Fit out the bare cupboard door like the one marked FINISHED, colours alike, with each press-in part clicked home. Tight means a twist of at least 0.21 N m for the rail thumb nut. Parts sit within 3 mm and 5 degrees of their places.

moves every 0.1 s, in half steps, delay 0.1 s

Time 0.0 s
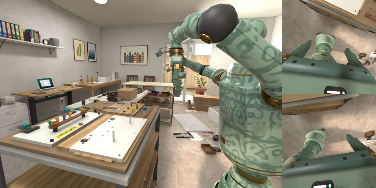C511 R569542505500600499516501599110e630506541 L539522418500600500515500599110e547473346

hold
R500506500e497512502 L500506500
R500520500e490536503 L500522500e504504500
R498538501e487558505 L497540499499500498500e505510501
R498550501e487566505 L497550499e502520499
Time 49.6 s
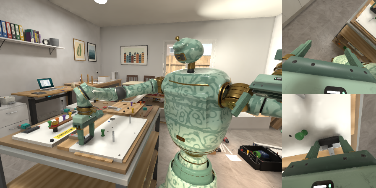C511 R440587391503600498473499404063e465543459 L569534329443581486476500597110e656537335

hold
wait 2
R501496502500500500512
hold
hold
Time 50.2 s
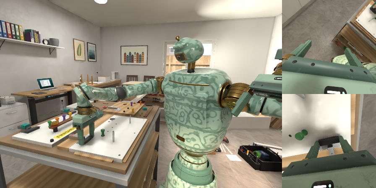C511 R440586391503600498473499404075e465543459 L569534329443581486476500597110e656536335

hold
R500486500502504499500
R501462502501510497500
R496444514498518497500
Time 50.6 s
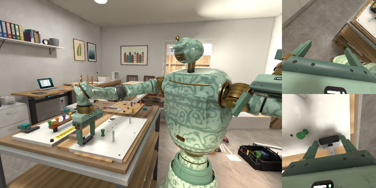C511 R440584391503600499471500404075e465542459 L569534329443581486476500597110e656536335

R487438533496528493500
R476450551495534491500
R468466565495536491500
R465484571495536491496
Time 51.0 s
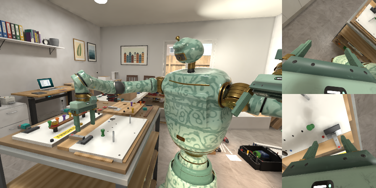C511 R436573398507600495452499412075e462535464 L569534329443581486476500597110e656536335

R463490577495536491500
R463494577496536493493
R463496577496536493500
R464496574493536492500
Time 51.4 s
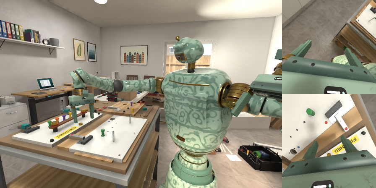C511 R428571414511599490431500428075e457535479 L569534329443581486476500597110e656536335

R463496572492536493500
R461496573493536495492
R461496573493536495500
R462496575493536495496
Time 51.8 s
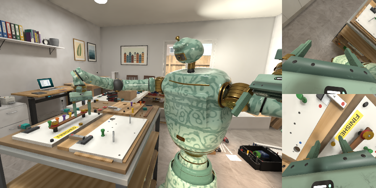C511 R419570429512598482414501448060e456535493 L569534329443581486476500597110e656536335

R462494575494536497500
R460494574492536498496
R460494574492536498500
R460496574492536498496
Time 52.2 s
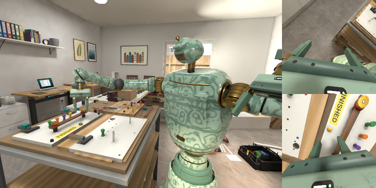C511 R410569444508596474404501473052e457535505 L569534329443581486476500597110e656536335

R461496573490534499500
R460494574490536499496
R460494574491536501500
R460494574492536502500
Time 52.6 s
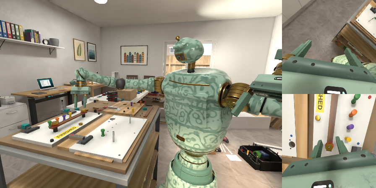C511 R401568460502594466400502499044e459535515 L569534329443581486476500597110e656536335

R460496574492536502500
R458496575492536502500
R458494575492536502500
R458494575490536503497
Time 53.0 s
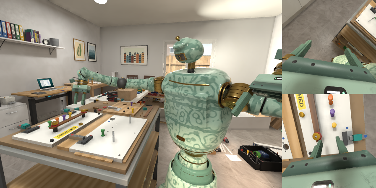C511 R392567475492592462403501525044e462535522 L569534329443581486476500597110e656536335

R458494575490536503500
R457496578491536505500
R458496575494536506500
R458502575494536506500
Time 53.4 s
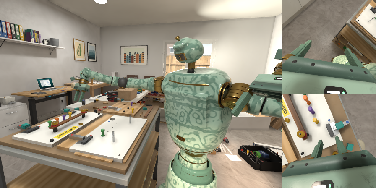C511 R383566491480589459413502549041e463534526 L569534329443581486476500597110e656536335

R458512575492536507500
R461528569492536507500
R465544559495536507500e510510517
R474552543497532506500
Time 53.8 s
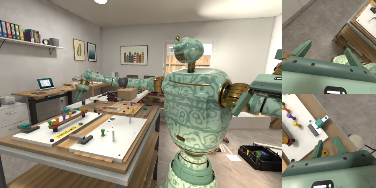C511 R374571506466586462428502570041e464535527 L569534329443581486476500597110e656536335

R484550525497526506500
R494538510498518504500
R499518503
hold
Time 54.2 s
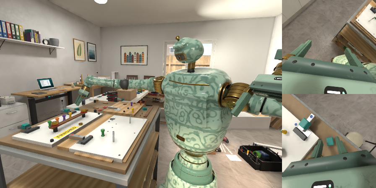C511 R371580511457584467441502581041e467538531 L569534329443581486476500597110e656536335

hold
hold
R499516498
R496532498498500501500
R497540499
